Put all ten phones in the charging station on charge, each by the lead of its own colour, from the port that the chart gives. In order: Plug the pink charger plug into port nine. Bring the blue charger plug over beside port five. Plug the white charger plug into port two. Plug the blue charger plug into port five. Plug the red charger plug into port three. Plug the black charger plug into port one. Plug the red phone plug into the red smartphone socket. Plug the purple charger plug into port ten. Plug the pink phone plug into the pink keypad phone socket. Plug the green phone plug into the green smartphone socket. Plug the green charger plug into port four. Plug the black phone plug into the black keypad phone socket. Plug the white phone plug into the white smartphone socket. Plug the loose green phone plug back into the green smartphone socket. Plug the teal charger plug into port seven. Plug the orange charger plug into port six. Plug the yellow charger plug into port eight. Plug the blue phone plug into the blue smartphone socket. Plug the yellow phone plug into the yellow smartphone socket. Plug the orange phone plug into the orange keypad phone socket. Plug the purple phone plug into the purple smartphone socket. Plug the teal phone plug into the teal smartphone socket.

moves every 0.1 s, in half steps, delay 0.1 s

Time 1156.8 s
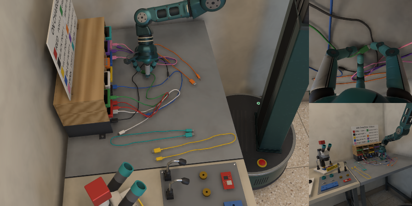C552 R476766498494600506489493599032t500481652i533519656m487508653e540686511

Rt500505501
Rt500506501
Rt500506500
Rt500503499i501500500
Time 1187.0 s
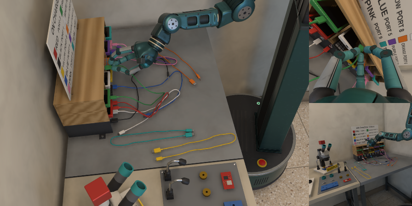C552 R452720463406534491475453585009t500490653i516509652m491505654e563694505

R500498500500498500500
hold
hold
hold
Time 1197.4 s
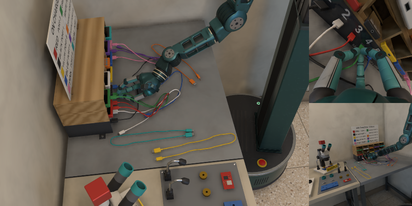C552 R452760463406533489479470593002t500491653i508504652m491505653e558704503

R485496500t500506498
hold
hold
hold
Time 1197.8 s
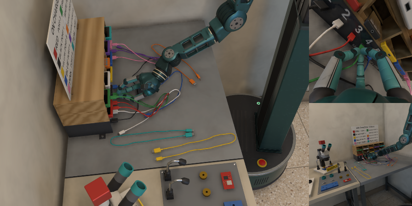C552 R452760463406533489479470593002t500491653i508504652m491505653e557704503

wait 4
R484494498
hold
R484492500
R483492501
R481496501
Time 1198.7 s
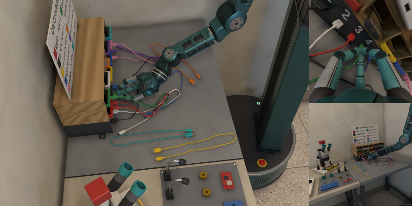C552 R452759463406533489479470593002t500491653i508504652m491505653e558704503

hold
R480498498
hold
R486494498
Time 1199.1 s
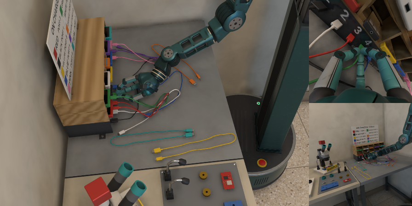C552 R451760463406533489479470593002t500491653i508504652m491505653e556704503

hold
R485494500
hold
hold
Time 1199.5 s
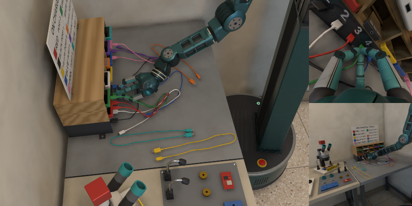C552 R451759463406533489479470593002t500491653i508504652m491505653e556704503

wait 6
R484494500
hold
hold
R482494499
hold
Rt500501499m502499499
Rt500502498m503498497
Rt500503498m505497497
Rt500504498m506496496
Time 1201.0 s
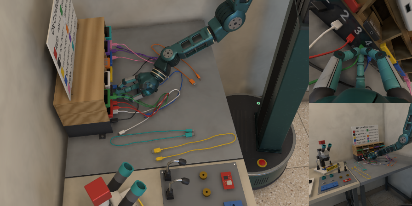C552 R451759463406533489479470593002t500491652i507504652m491505653e556704503

Rt500505498m508495496
Rt500506499
hold
R485494500t500497500i503502500m499501500
R487496501t500490500i508504500m493504500
R492500500t500484499i511506500m488507499
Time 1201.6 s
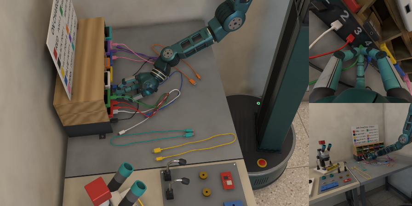C552 R450759463406532489479470593011t500485652i512507652m488507652e556704503

R498502499t500484499m487507500
R508506500t500492499
Rt500500501m498501501
R508500500t500503501
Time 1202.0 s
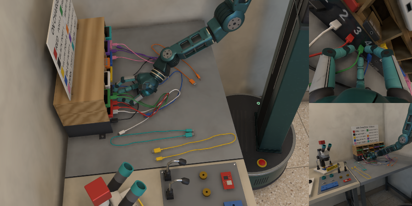C552 R451760463406532489479470593031t500475652i518511652m478513652e557704503

R513498499t500503501m502499501
R522498502t500502500m502499500
R532492503
R536486504
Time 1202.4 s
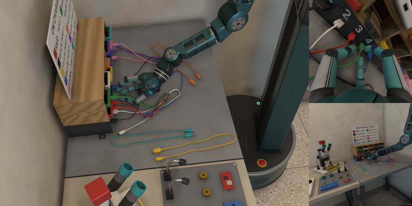C552 R455759463406532489479470593028t500478652i519511652m480511653e562705504

R526490503
hold
R500500500
hold
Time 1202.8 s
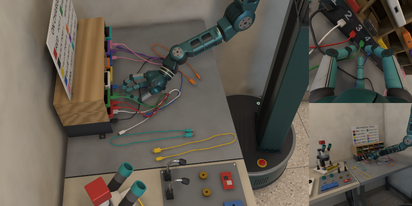C552 R458758464406532489479470593028t500478652i519511652m480511653e566706505

hold
hold
hold
hold
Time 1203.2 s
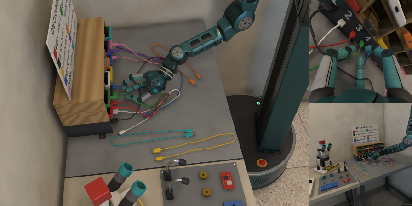C552 R458758464406532489479470593028t500478652i519511652m480511653e566706505

hold
R512482508504494501500t500501500i499499500m502499500
R526464518511484505500t500505500i496498500m505497500
R535468531524472509500
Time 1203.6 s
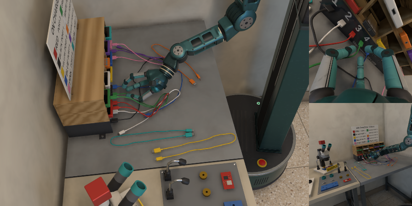C552 R461754465406531485475466591024t500479652i518510652m482510653e570707507

R535482537534460512500t500505500i496498500m505497500
R532494540537454508500t500502499i497499499m503498499
R529498537538452505500t500507497i491495495m509495495
R525500536537450502500t500501500i498499499m502499499
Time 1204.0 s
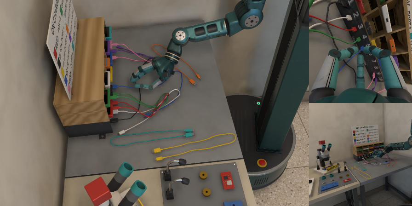C552 R469752473412532464452443567011t500485651i512507651m488507651e575707510

R525502538535448500500t500505498i493496497m507496497
R528502541533448495500t500509496i489493494m512493494
R530502542530450490500t500499501i503502502m497502502
R531502544522460489500t500498501i501501501m499501501
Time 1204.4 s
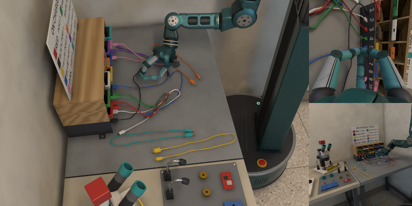C552 R475753481431546444432434530001t500490650i507504649m493504649e568706511

R530502542513472491500t500495503i505503503m494503503
R520502524506486493500
Ri503502502
R500500500
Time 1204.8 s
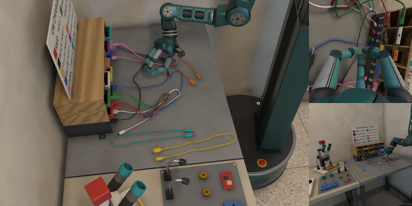C552 R480753486441552438426435517011t500486652i512507652m488507652e566706512

hold
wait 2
R500502500
Re498494499
Re498484499
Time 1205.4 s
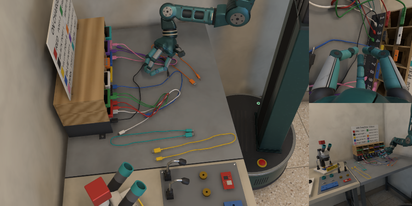C552 R480753486441552438425436517012t500485653i512507652m488507652e566706512

Re496476501
Re496470501
R500502500e494464500
Re491460502
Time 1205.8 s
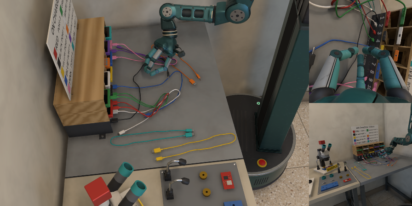C552 R480753486441552438426435517012t500485653i512507652m488507652e565700513

Re489458501
R500500500e489456501
Re487458503
Re487460503
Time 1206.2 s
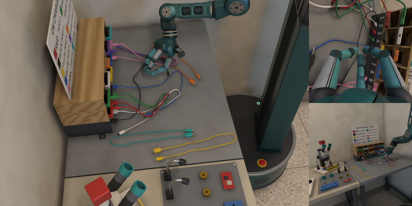C552 R480753486441552438426435517012t500485653i512507652m488507652e562690513

R500500500e489466503
R500498500e489472501
Re493480502
hold
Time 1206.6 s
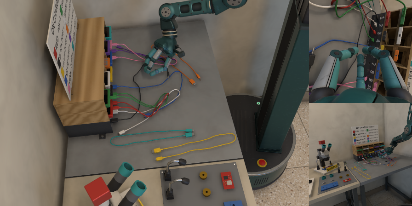C552 R480753486441552438426435517012t500485653i512507652m488507652e560684513

hold
hold
hold
R515500519507494498500
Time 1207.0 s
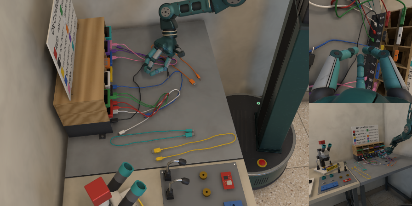C552 R480753486441552438426435517012t500485653i512507652m488507652e560684513

R530502535516486494500
R530502535530476488500
R521500529540466482500
R514500523544464477500
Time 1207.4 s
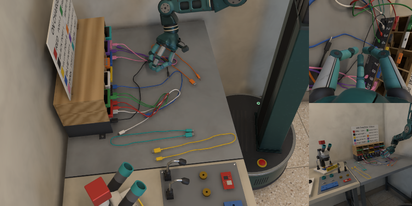C552 R486754493456568442420441492012t500485653i512507652m488507652e559684514

R515502521546464471500
R513502520545468465500
R513504520540472461500
R514510518529482464500
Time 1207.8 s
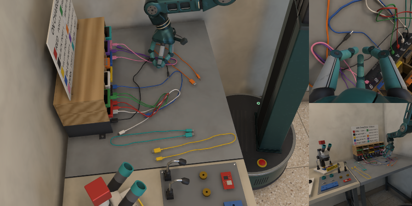C552 R490756498487590460415469458012t500485653i512507652m488507652e546680511

R513516514516490473500
R508512508506496485500
R501504502502498494500
hold
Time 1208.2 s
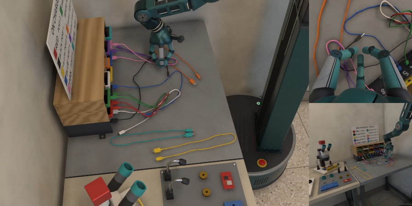C552 R492758500500594466414483452012t500485653i512507652m488507652e538676511

R500498500
hold
Ri505503499
hold
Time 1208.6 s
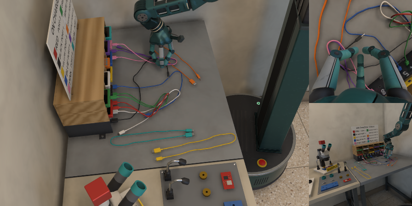C552 R492758500500594466414483452013t500485653i513508652m488507652e538676511

hold
Ri506503500
Ri506504501
Ri507504501
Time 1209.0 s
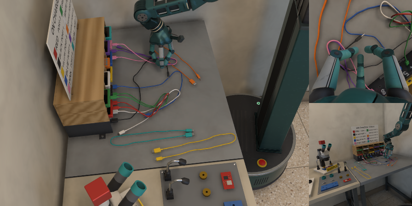C552 R492758500500594466414483452018t500485653i520512652m488507652e538676511

Ri507504501
Ri507504501
hold
hold
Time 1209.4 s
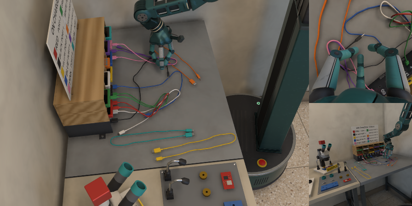C552 R492758500500594466414483452024t500485653i528516653m488507652e538676511

hold
R499502496513498504500
R499502489528494510500
R500502485534492512500
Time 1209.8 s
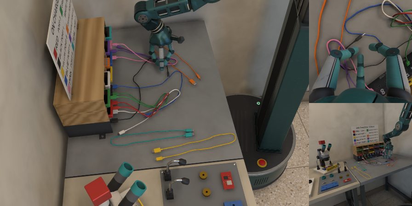C552 R492758499497598478416486448025t500485653i529517653m488507652e541677508

R501500488534492512500
R501502488532492513500
R499502487532492513500
R499502489534494512500
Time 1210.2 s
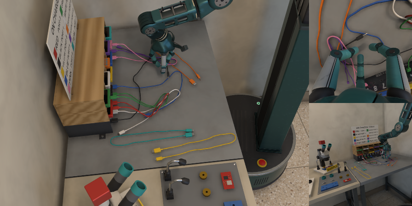C552 R492759498489599499420491441025t500485653i529517653m488507652e545679502

R499502489534494512500
R499504487532492513500
R499504487532492513500
R501502488532492511500
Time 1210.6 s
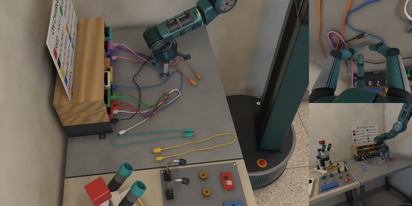C552 R491759496480595522424499436025t500485653i529517653m488507652e546678496

R499504487530494511500
R500514494519496507500
R499522498
R500520500
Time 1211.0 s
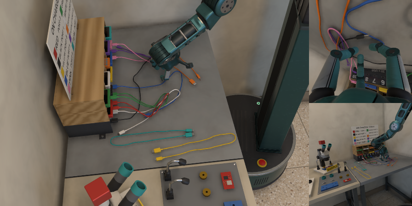C552 R491762495474590535426504433025t500485653i529517653m488507652e542676490

R502514499500500500500
R510508494
R518504486
R524502482i502501500
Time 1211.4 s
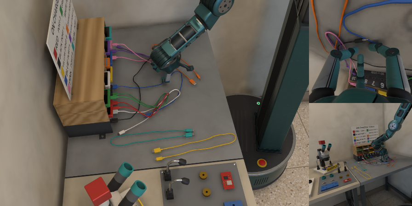C552 R493763493474590535426504433023t500485653i527515652m488507652e542675489

R521502483i504502500
R510498494i506504501
R497494503i507504501
R494482507i507504502
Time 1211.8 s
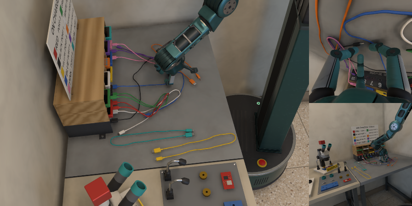C552 R495763492474590535426504433027t500485653i532518653m488507652e545676489

R495472505498500499500
R498478508487502494500i498499500
R499490512478504490500i495497499
R498496514472504488500i495497499
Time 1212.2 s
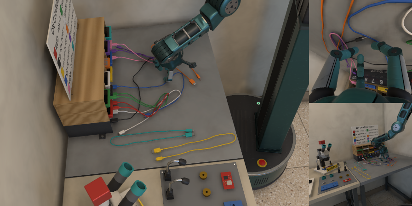C552 R495759493479594525425501434026t500485653i531518653m488507652e548679494

R498498514470504487500
R500498515470506487500
R498498514470506487500
R498498514470506487500
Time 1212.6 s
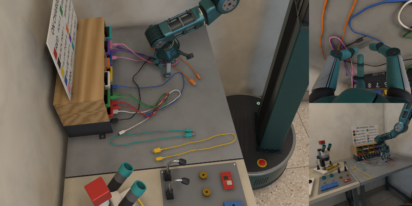C552 R495759496488599507422495438025t500485653i529517653m488507652e548680500

R498498514470504487500
R500498515472504488500
R500498515472506488500
R498498514470506487500
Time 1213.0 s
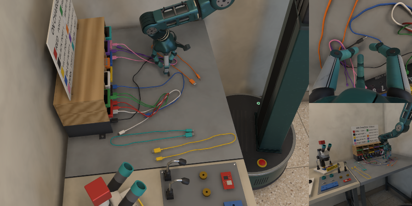C552 R495758498497599486419489442025t500485653i529517653m488507652e545679505

R498498514472504488500
R500498508483502493500
R501498502495502496500
hold
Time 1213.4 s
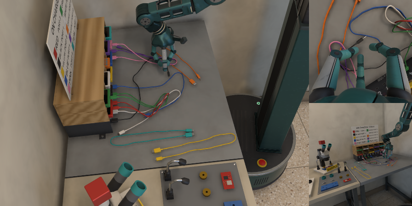C552 R495758499502596473417486446025t500485653i529517653m488507652e541678508

R500500500
hold
hold
hold
hold
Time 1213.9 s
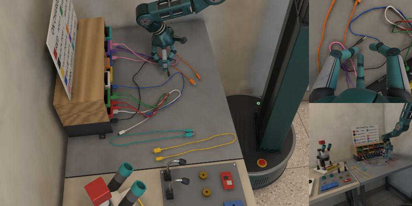C552 R495758499502596473417487446025t500485653i529517653m488507652e541678508

hold
hold
R514520494512490503500
R526540489523482507500
R522540489527486506500
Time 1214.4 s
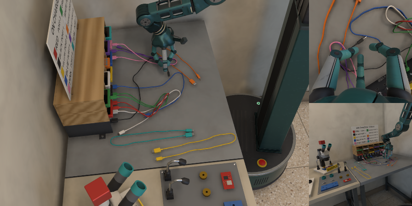C552 R497761499502598478420489442025t500485653i529517653m488507652e544679506

R508526494524496505500
R501516498513500504500
R498512499
R499508502i499499500
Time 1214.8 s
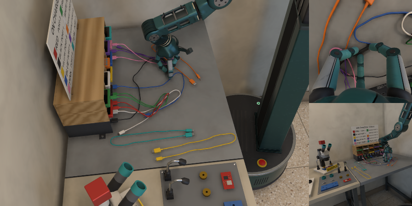C552 R499766498499600492422494437025t500485653i529517652m488507652e543678503

R499508502i498499500
Ri497498500
hold
Ri496498500
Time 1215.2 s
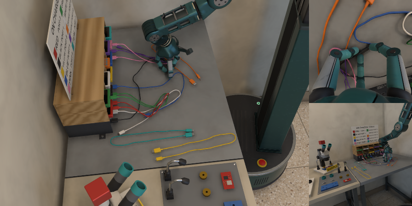C552 R499766498499600491422494437025t500486652i529517652m488507652e543678503

Ri495497500
hold
Ri494497500
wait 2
R499510502i494497499
Rt500507500m506497499
Ri495497498
